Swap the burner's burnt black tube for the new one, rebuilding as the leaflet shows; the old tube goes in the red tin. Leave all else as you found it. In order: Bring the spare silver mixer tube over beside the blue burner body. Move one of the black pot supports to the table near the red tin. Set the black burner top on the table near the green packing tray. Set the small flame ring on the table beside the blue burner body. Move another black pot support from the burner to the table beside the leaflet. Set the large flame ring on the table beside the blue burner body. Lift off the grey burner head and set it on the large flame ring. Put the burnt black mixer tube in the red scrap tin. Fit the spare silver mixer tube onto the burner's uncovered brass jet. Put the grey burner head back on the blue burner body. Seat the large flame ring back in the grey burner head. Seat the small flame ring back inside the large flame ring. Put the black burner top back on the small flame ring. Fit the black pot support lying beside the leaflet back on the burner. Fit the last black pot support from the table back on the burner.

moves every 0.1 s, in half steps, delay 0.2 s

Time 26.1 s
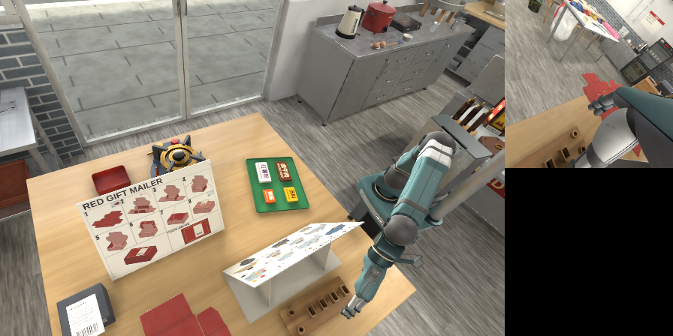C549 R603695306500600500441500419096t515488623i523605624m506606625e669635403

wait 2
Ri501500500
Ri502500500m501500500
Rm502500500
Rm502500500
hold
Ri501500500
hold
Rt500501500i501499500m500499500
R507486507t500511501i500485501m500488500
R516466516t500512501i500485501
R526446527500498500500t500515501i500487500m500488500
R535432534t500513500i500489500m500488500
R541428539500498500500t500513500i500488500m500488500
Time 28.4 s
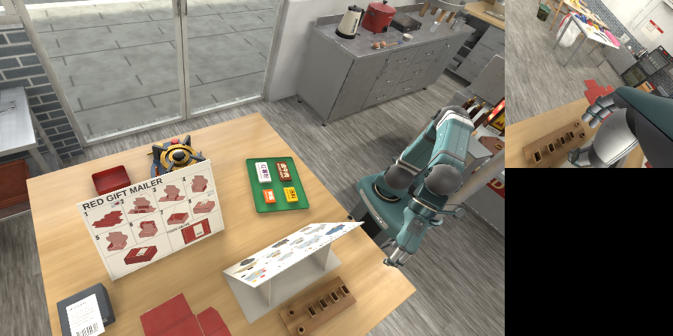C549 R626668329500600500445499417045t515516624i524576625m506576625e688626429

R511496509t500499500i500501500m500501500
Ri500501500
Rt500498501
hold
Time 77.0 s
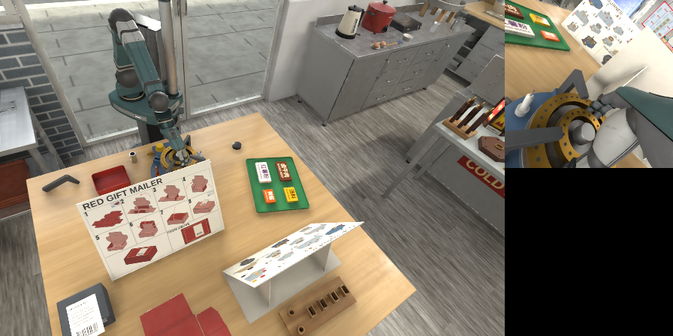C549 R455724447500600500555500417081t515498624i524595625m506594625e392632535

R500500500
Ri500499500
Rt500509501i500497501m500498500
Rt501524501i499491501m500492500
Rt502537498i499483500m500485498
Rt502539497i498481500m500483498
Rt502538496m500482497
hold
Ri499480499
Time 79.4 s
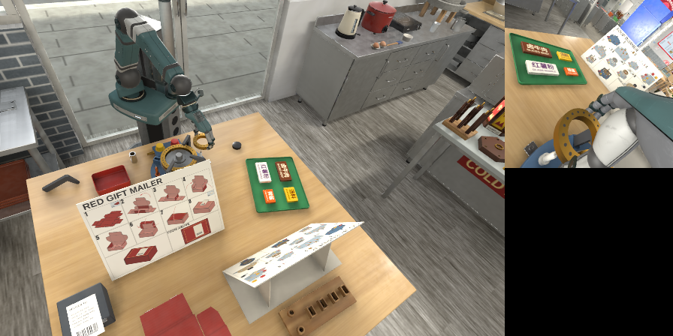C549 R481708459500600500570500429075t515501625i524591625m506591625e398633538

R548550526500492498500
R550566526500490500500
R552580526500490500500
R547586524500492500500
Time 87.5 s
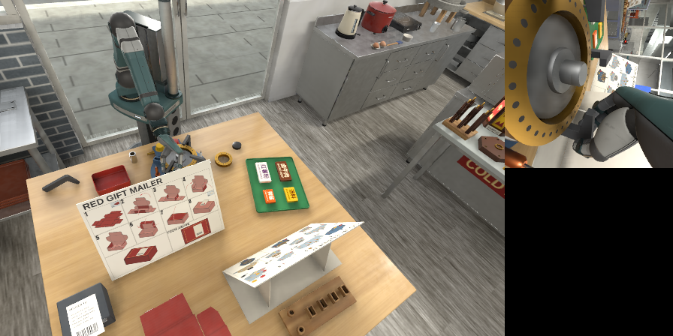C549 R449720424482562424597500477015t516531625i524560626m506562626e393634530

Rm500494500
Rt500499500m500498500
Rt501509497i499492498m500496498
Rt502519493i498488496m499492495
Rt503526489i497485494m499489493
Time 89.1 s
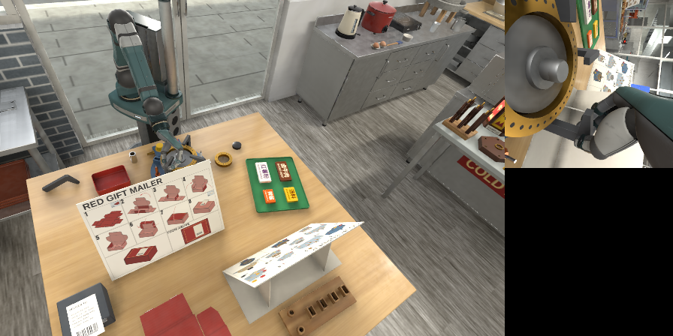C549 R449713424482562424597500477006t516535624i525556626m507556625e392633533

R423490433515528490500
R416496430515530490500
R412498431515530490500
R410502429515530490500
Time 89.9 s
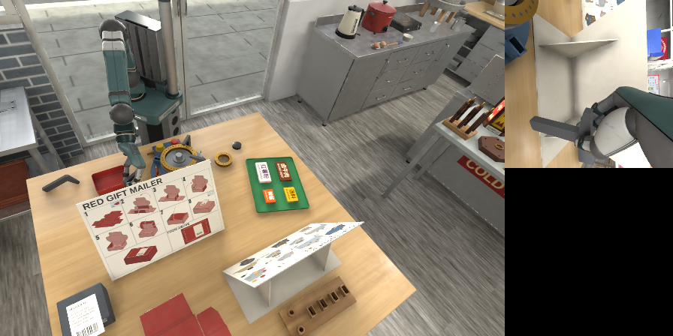C549 R417711398466580450581497441006t516535624i525556626m507556625e387637521

R410508431513530488500
R410510429511530489500
R410514429511528489500
R412518431511528489500
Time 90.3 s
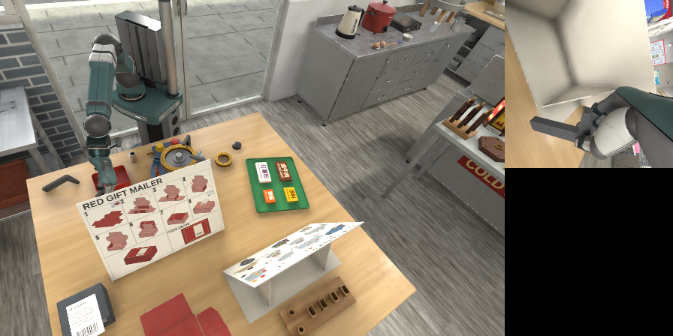C549 R398713383465587467565497424006t516535624i525556626m507556625e384645508

R413520433509528489500
R419522436509526489500
R442534455505518493500
R465544476501512496500
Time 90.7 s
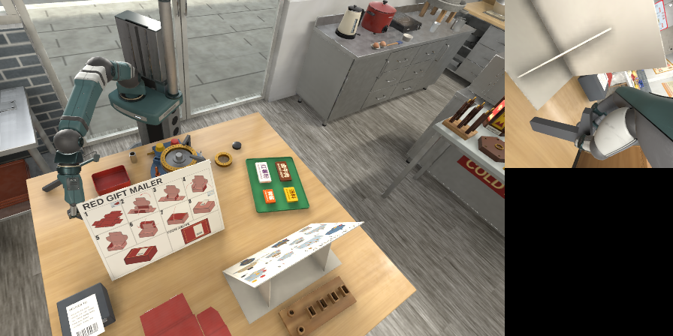C549 R380718369467593482547499412006t516535624i525556626m507556625e378661492

R479534495501514492500
R482522504504520487500
R481514510506524483500
R479508511506528481500
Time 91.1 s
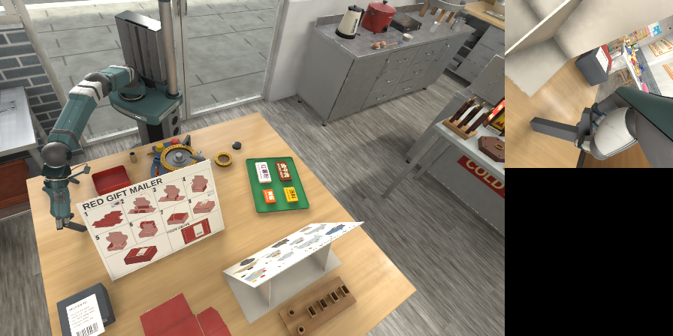C549 R373727365472595489536500407006t516535624i525556626m507556625e375673485

R479506509503530479500
R480508505503530479500
R480508503503530479500
R480510503501530480500
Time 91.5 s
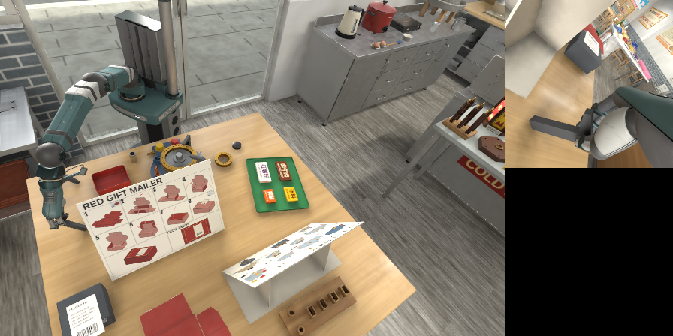C549 R369729367485599497516499401006t515535624i525556626m507556625e372674485

R482510504499530480500
R483508508497530480500
R483510512497530480500
R486510514497530480500
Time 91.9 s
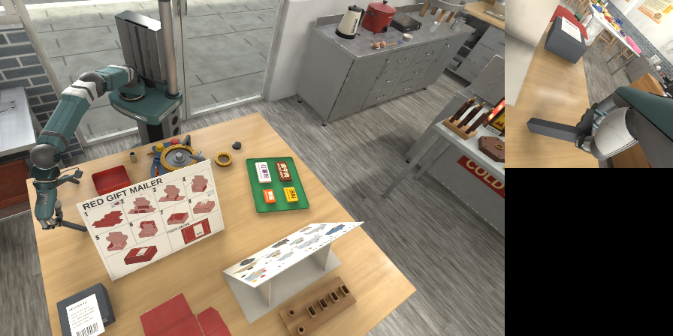C549 R366732367500600500493500400006t515535624i525555626m507557625e370674485

R488510518495530480500t505524490i496485493m498488493
R489512524493530481500
R491514525492528481500
R493514525492528481500
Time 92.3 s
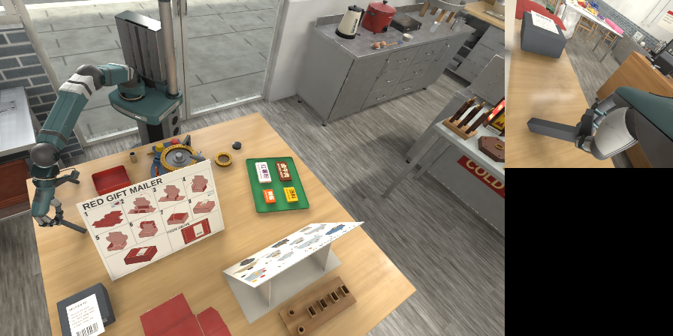C549 R363734371515599495470500405006t515535624i525555626m506557625e368668488

R495516525491528479500
R495518527489528479500
R497520527487526479500
R499520524487526479500
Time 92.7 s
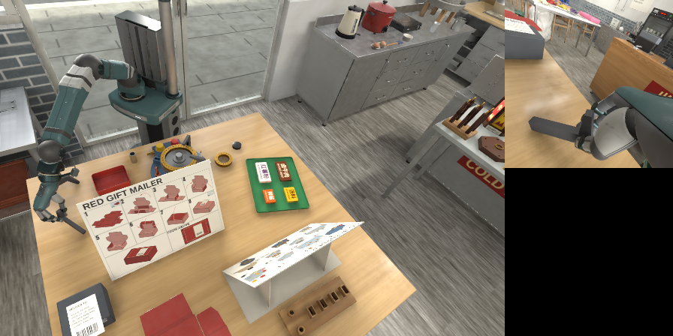C549 R363738376529594483451500413006t515534624i525555626m505556625e368660493

R501522522485524480500
R503524522483520480500
R505524520484520482500
R504522518486516482500
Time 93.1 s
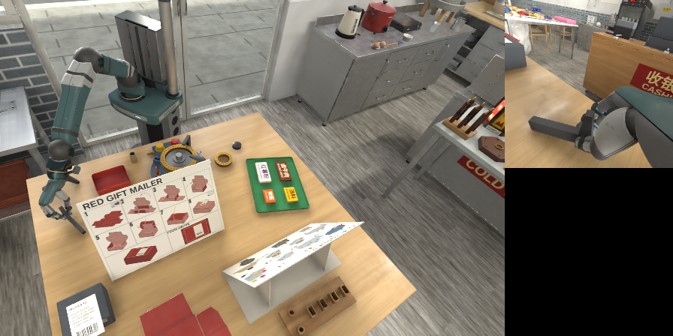C549 R363742380539586467435500424006t515534624i525555626m505556625e368655497

R502512512491510489500
hold
hold
R500500500
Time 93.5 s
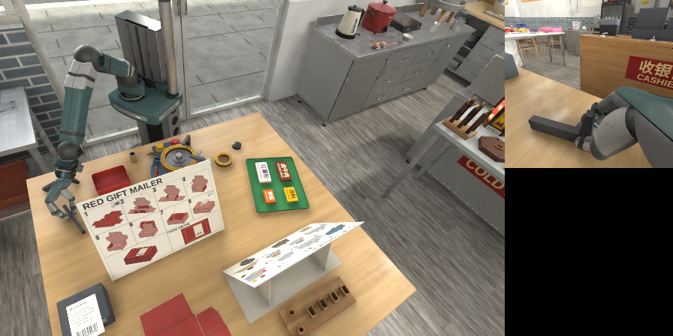C549 R364746383543578455428500430006t515534624i525555626m505556625e368654498

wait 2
Rt503513496i498493497m500494497
Rt499500500i500499500m500499500
Rt500498500i500502500m500502500
Rt500496500i500504500m500504500
Rt501491500i501513500m500511500
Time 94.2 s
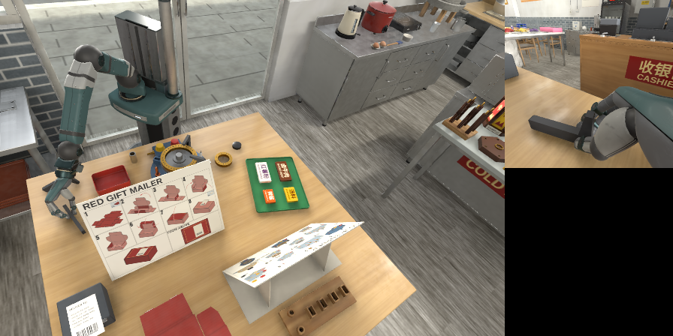C549 R364746383543578456428500430009t514533624i525556626m505556625e368654498

Rt501487499i499516499m501514500
Rt501492500i499512500
Rt500497500m501505500
Ri500501500
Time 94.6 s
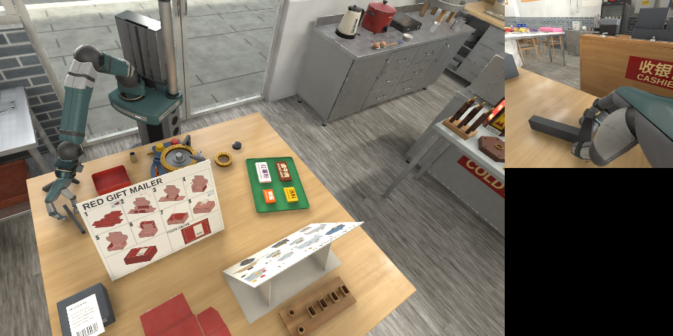C549 R364746383543578456428500430031t515523624i525569625m505568625e368654498

hold
Rt500501500
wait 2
R489482511500502500500
R478460521500504500500
R477444525500504500500
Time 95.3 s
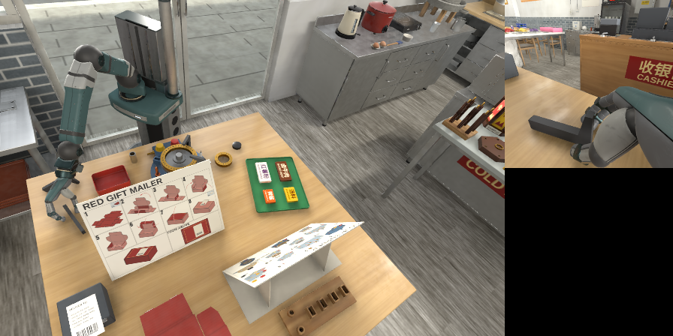C549 R364745383543579456428500430034t515522624i524571625m506571625e368654498

R484438520500504500500
R498434516502500502500
R516432516502494504500
R544448527505484509500
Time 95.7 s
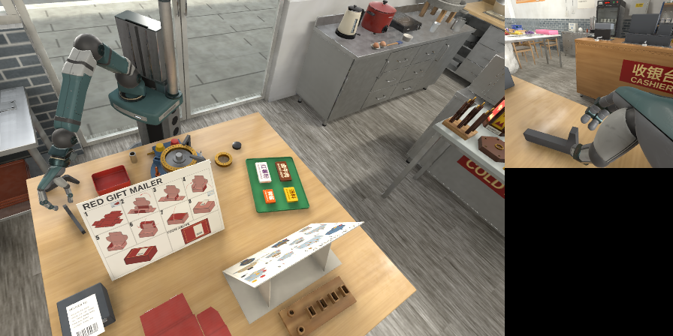C549 R360733388542578454426500432034t515522624i524571625m506571625e367647506

R568466540508476513500t500494500i500506500m500507500
R581476546508472515500t500483500i500516500m500517500
R585482550508470517500t500484500
R585486548508470517500
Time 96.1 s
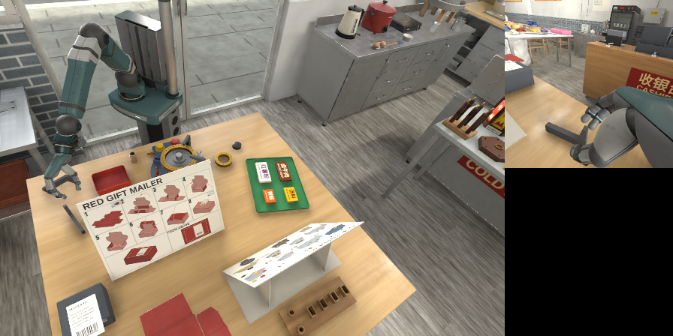C549 R370723395541583463436497423040t515520624i524574625m506574625e371640514

R585486548508470515500
R585486548506470515500
R583486546506470515500
R583486546506470515500
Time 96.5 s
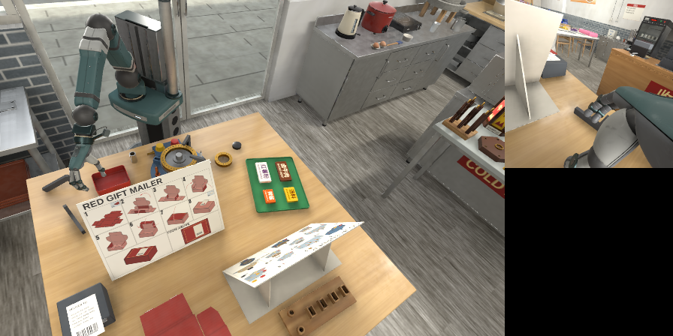C549 R388720406537590476455495411067t515506624i524587625m506588625e376635523

R583486546506468515500
R581486546506468515500
R578486544504470514500
R578486542504470514500
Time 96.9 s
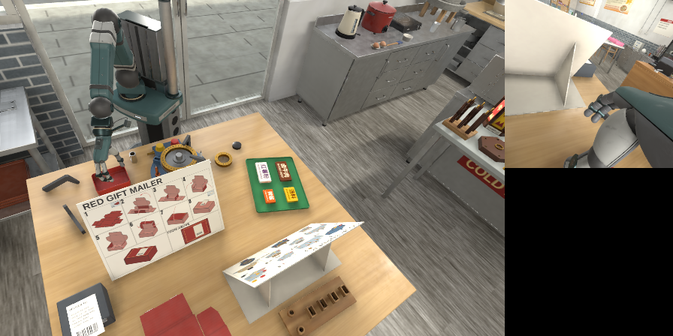C549 R404717417530595487478494403067t515506624i524587625m506588625e379632530

R578486544504468514500
R578486544502468514500
R576488545502468512500
R574488543502470512500
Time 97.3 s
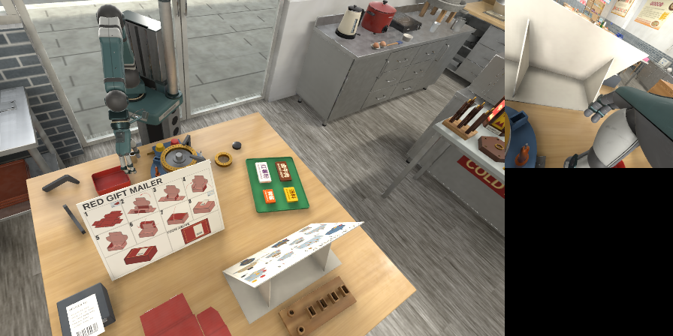C549 R420714427521598496502495400067t515506624i524587625m506588625e382631535

R574488543502468512500
R574488545502468512500
R574488545502468512500
R574488545502468512500
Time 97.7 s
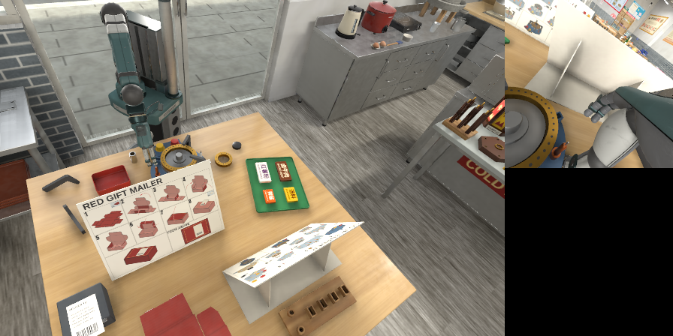C549 R434712436512599500526497404067t515506624i524587625m506588625e384630538

R572488543500468512500
R563490538499472510500
R552492532501478508500
R533494520501488504500
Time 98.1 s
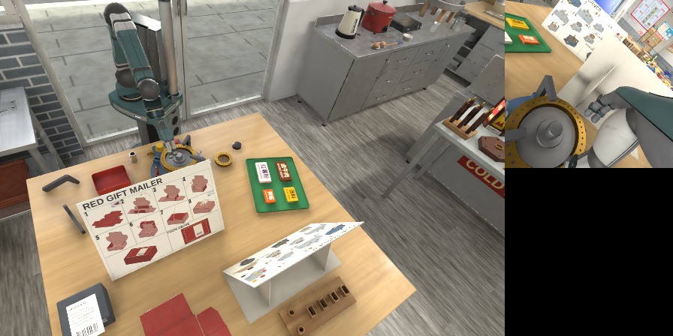C549 R449709445502600502549501413067t515506624i524587625m506588625e387630540

hold
hold
hold
hold
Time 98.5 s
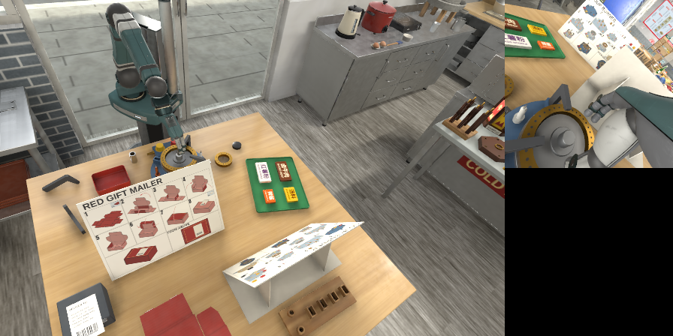C549 R454709448499600502555502417067t515506624i524587625m506588625e389630540

hold
R500524500
R502550500
R502560502498498500500
R500554502
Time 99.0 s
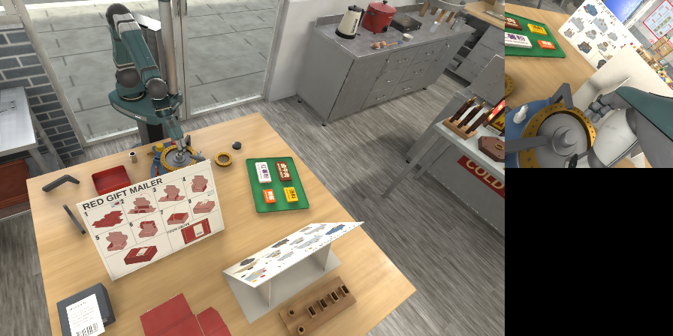C549 R454712449499600502555502416067t515506624i524587625m506588625e389630540

R500544500
R500538500t500495500i500506500m500505500
R500522500t500484499i500517499m500517500
Rt500483499i500517499m500518500
